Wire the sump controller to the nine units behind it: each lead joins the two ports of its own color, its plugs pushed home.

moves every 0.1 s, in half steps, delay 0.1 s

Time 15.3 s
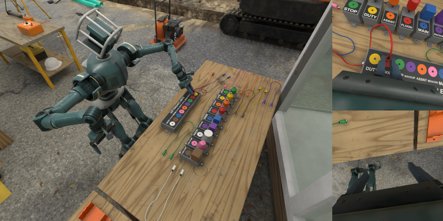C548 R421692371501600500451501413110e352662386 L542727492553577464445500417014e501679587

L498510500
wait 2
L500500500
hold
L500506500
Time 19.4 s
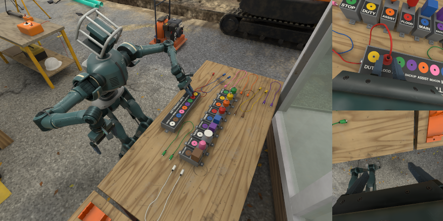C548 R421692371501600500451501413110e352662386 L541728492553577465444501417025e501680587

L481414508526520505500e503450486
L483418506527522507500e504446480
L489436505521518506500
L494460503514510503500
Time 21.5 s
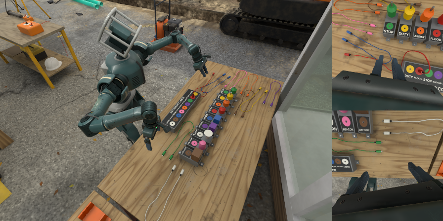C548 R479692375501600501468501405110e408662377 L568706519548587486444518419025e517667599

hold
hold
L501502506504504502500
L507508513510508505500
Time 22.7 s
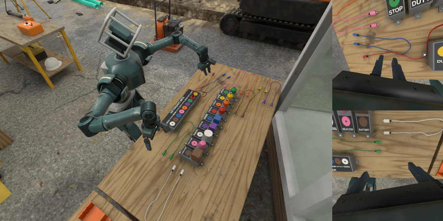C548 R479692375501600500468501405110e408662377 L576714535532594513417534456025e519667593

L527516551541532516500
L527516551541534516500
L527518553541534516500
L527518551541532514500
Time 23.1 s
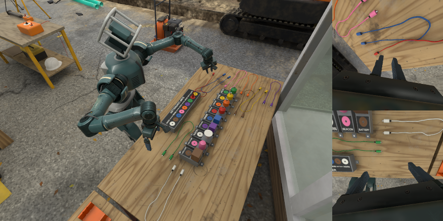C548 R479692375501600500468501405110e408662377 L582718546527590535406532489025e521665588

L525522549541532514500
L524530543541534516500
L522538538539532516500
L521540534539530514500
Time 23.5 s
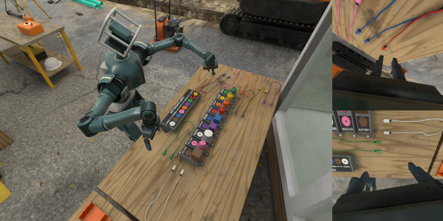C548 R479692375501600500468501405110e408662377 L588723556528579555404520521025e523667583

L517540532533526511500
L513536526525522509500e503512490
L510528519516514506500e503508492
L507516511508506503500
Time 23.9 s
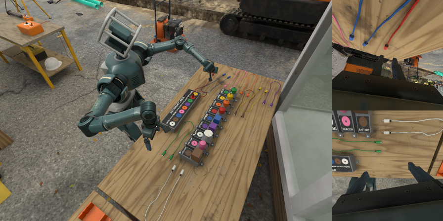C548 R479692375501600500468501405110e408662377 L592732563534566567410503543025e524671580

L504508504
hold
L500500500500500500500
hold
L502502502
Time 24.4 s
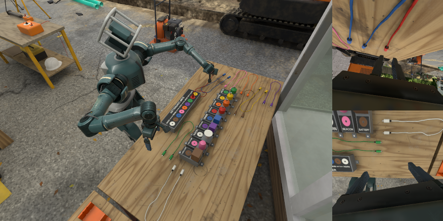C548 R479692375501600500468501405110e408662377 L593734565535564568411500545025e524672579

L509512513500502500500
L519526526500504500500
L528542541502506500500
L532550545502506500500
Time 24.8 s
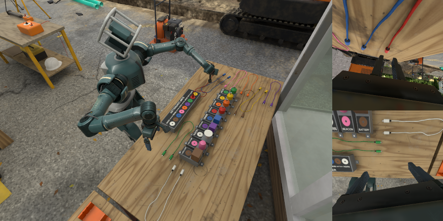C548 R479692375501600501468501405110e408662377 L596738568536564567412500547025e524674580

L523542534500504500500
L512528519
L505512509
hold
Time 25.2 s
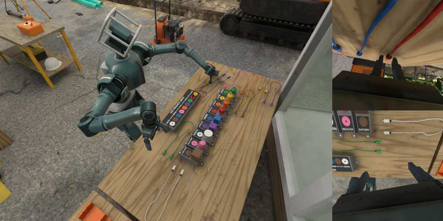C548 R479692375501600501468501405110e408662377 L600746575537564567413500549025e524679580

L500500498
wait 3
L498502498500500500476
L498504498
hold
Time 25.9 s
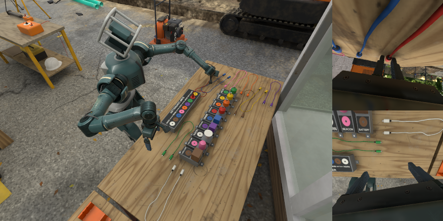C548 R479692375501600500468501405110e408662377 L600747574538564567413500549015e524679580

hold
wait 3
L498486498
L498468496498502496500
L497438492495504489500e489456533
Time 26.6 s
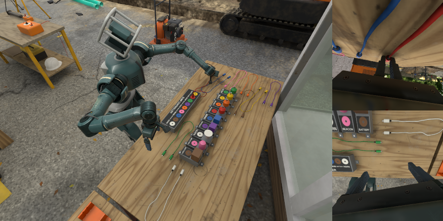C548 R479692375501600500468501405110e408662377 L600746574538564567413500549014e524679580

L489414485489508485500e483442549
L483394474486510478500e474440560
L480386464483512474500e470448559
L484380456479510470500e471452547
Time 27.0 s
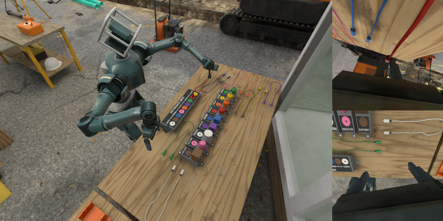C548 R479692375501600501468501405110e408662377 L598728571549564560417514554014e521668590

L491378453475506467500e474456534
L501378452471500465500e482464518
L511378451468496462500e489470505
L517378448466494462500e495470493
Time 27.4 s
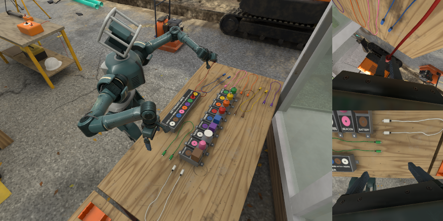C548 R479692375501600501468501405110e408662377 L595704562565560547425539554014e515659598

L517380448464492462500e497470488
L517378448460492464500e497472486
L519378450458494463500e500472480
L519380450457494465500e500472476
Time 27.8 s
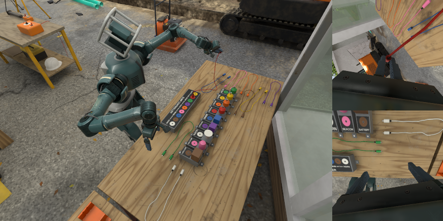C548 R479692375501600500468501405110e408662377 L599674549580550533440574531014e514652596

L517382451457492467500e503472468
L517386451455492469500e504474464
L513394449455494471500e504476464
L504424446458498480500
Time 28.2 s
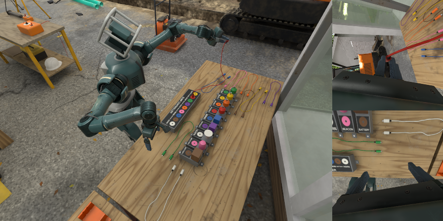C548 R479692375501600500468501405110e408662377 L602648539589540523459591500014e515646589

L490464443461504488500
L474520437466510499500
L461562432471514509500
L451588427472516517500
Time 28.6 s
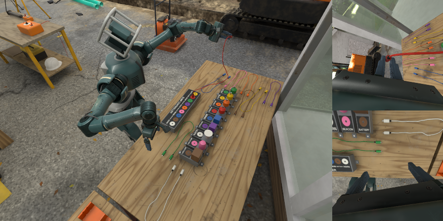C548 R479692375501600500468501405110e408662377 L600640526593537509467591473014e516646585

L447600424474516519500e509532509
L445604426474514521500e510530503
L443604426473512525500
L443604426475510528500
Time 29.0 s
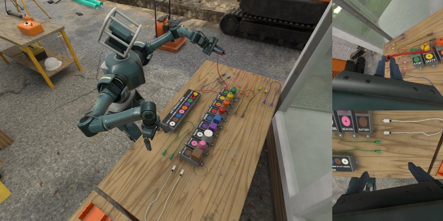C548 R479692375501600501468501405110e408662377 L588661510587549490451578461014e518653586

L445604424477508528500
L445604424477504530500
L445602426477502532500e518540466
L447602426479498532500e516540463
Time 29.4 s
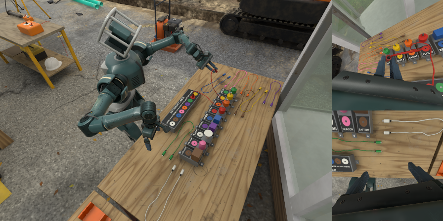C548 R479692375501600500468501405110e408662377 L576683494573563475434557451014e522662582

L453600425479494532500e514540457
L474592421477488530500e514544445
L498584417475480526500
L525576416474472521500
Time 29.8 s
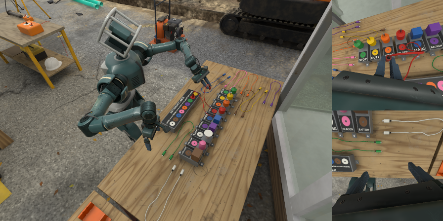C548 R479692375501600500468501405110e408662377 L566705477558574466426530440014e526671572

L545570418474468519500
L547564432476470516500
L537558450483474510500
L525542470489482505500
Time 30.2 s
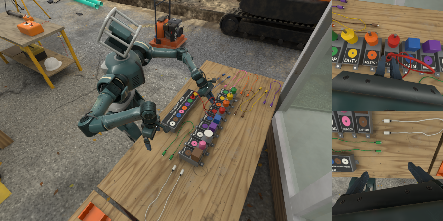C548 R479692375501600500468501405110e408662377 L573721460553577464438506422014e526682554

L513526487496492502500
L506512497498498500500
hold
L500500500500500500500
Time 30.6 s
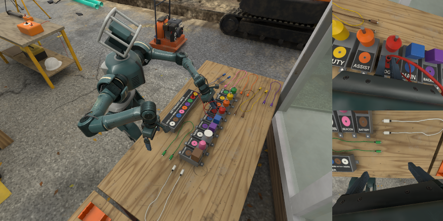C548 R479692375501600500468501405110e408662377 L576728456553577464444500417014e525686548

hold
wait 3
L494500499
L490502499
L490506499
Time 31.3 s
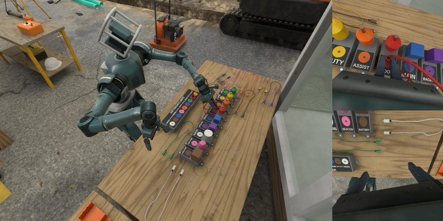C548 R479692375501600501468501405110e408662377 L576728455553577464444500417014e525686548

L494508499
L498506498
hold
hold
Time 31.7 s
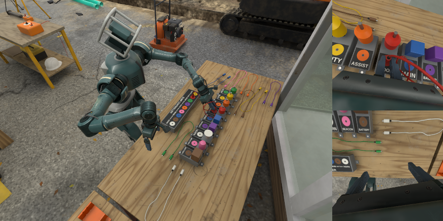C548 R479692375501600500468501405110e408662377 L575729455553577464444500417014e525687548

hold
L500502500
L498508500
L498514500
L500516502
L500518502
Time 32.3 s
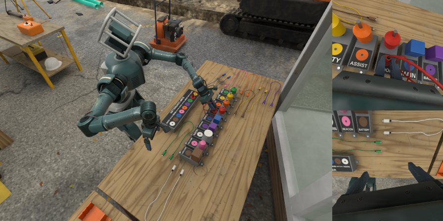C548 R479692375501600500468501405110e408662377 L574730455553576464444500417014e525687548

L500524502
L500528502
L500532502
L500534502
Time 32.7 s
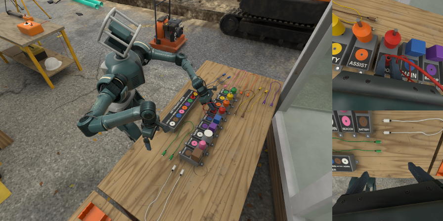C548 R479692375501600500468501405110e408662377 L574731455555575463444500417014e525688549

hold
hold
L502532502
L500532502
